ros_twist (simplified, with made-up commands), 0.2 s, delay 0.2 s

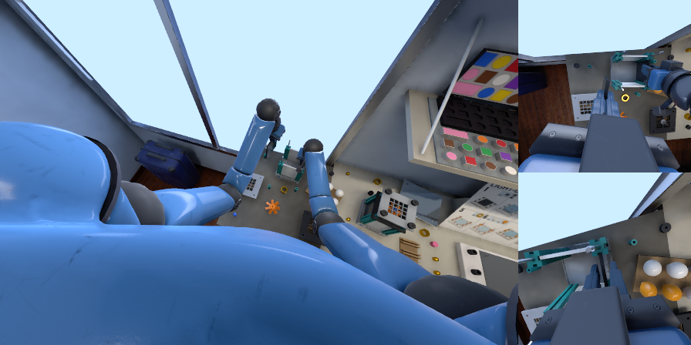R 610 -89 133, 29 -3 -96, -13 -99 -1, 21. L 572 88 314, 28 -8 -96, -29 -96 -1, 5. Base. Camera 91 17 935, 43 12 -89, 28 -96 0

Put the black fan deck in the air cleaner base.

right_twist: {linear: {x: 0.001, y: 0.000, z: 0.057}, angular: {x: 0.00, y: 0.00, z: 0.00}}
right_gripper: {position: 0.021}
left_twist: {linear: {x: 0.027, y: -0.034, z: 0.018}, angular: {x: -0.04, y: -0.01, z: 0.09}}
left_gripper: {position: 0.000}
cmd_vel: {linear: {x: 0.000, y: 0.000}, angular: {z: 0.00}}
